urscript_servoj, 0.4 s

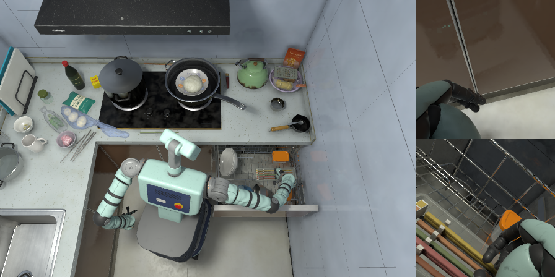R joints 9 73 -15 65 140 -46 -51, 435 -570 539, -5 14 -99, 96 27 -1, 4, tips 15 27 90, 15 52 92, 6 36 61. L joints -51 24 -28 91 92 43 34, -60 328 430, 61 -10 -78, 41 -80 43, 81, tips 13 10 103, 18 -89 104, 3 -89 105. Torso joints 87. Base. Camera -257 -277 2390, 41 11 -91, 27 -96 0
servoj([0.1600, 1.2665, -0.2640, 1.1356, 2.4416, -0.8021, -0.8927]) # right
rq_move(241) # right
set_thumb([0.015, 0.027, 0.090]) # right
set_index([0.015, 0.052, 0.092]) # right
set_middle([0.006, 0.036, 0.061]) # right
servoj([-0.8913, 0.4164, -0.4835, 1.5902, 1.5985, 0.7522, 0.5857]) # left
rq_move(0) # left
set_thumb([0.013, 0.010, 0.103]) # left
set_index([0.018, -0.089, 0.104]) # left
set_middle([0.003, -0.089, 0.105]) # left
set_torso([0.087])
set_base([0.000, 0.000, 0.0000])

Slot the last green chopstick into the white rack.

servoj([0.0935, 1.3136, -0.2047, 1.1665, 2.4878, -0.8388, -0.8900]) # right
rq_move(240) # right
set_thumb([0.015, 0.027, 0.091]) # right
set_index([0.015, 0.053, 0.092]) # right
set_middle([0.006, 0.036, 0.062]) # right
servoj([-0.8913, 0.4164, -0.4833, 1.5909, 1.5999, 0.7520, 0.5843]) # left
set_base([0.000, 0.000, -0.0004])
